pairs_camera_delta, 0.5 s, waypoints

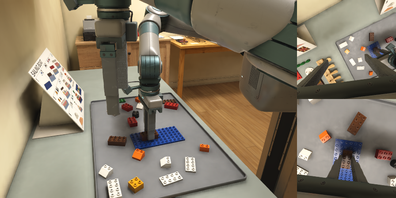R 3 130 818, -1 91 42, -31 -40 86, 30. L -68 -10 499, 0 91 42, 4 -42 91, 128. Camera 1295, 0 -91 -42

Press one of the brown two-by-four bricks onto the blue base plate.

R: position x=+0 y=+5 z=+4 rotation rx=+0.1 ry=+0.2 rz=-0.5 grip=-30 | L: position x=-1 y=+1 z=+0 rotation rx=+0.0 ry=+0.0 rz=-0.1
